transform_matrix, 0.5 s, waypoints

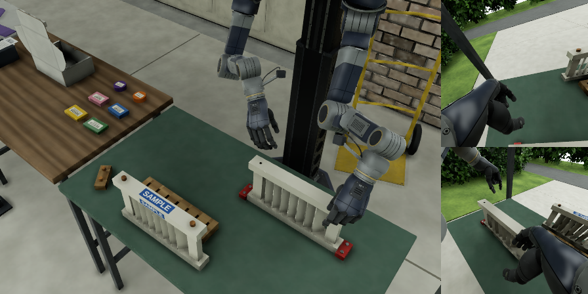R 398 138 197, -24 42 -88, 90 43 -5, 56, tips 15 11 124, 21 82 126, 4 82 125, -12 83 122, -28 85 109. L 575 429 215, 8 -33 -94, -96 -28 2, 24, tips 15 -20 125, 15 -73 125, 6 -44 74, -10 -41 66, -21 -39 59. Base. Camera 1260 651 1109, -55 -47 -69, -64 77 -2
right matrix: -0.356 0.902 -0.244 0.398 0.803 0.428 0.415 0.138 0.479 -0.048 -0.876 0.197; gripper: 0.056; thumb: 0.015 0.011 0.124; index: 0.021 0.082 0.126; middle: 0.004 0.082 0.125; ring: -0.012 0.083 0.122; little: -0.028 0.085 0.109
left matrix: 0.267 -0.960 0.081 0.575 -0.900 -0.279 -0.334 0.429 0.343 0.017 -0.939 0.215; gripper: 0.024; thumb: 0.015 -0.020 0.125; index: 0.015 -0.073 0.125; middle: 0.006 -0.044 0.074; ring: -0.010 -0.041 0.066; little: -0.021 -0.039 0.059
base: 0.000 0.000 0.000

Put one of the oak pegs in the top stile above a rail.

right matrix: -0.356 0.902 -0.243 0.398 0.802 0.428 0.416 0.138 0.479 -0.047 -0.876 0.197; index: 0.021 0.083 0.126; ring: -0.012 0.084 0.122
left matrix: 0.267 -0.960 0.081 0.576 -0.900 -0.279 -0.334 0.429 0.343 0.016 -0.939 0.215; gripper: 0.023; thumb: 0.015 -0.021 0.125; little: -0.022 -0.039 0.059
base: 0.008 -0.025 -0.103
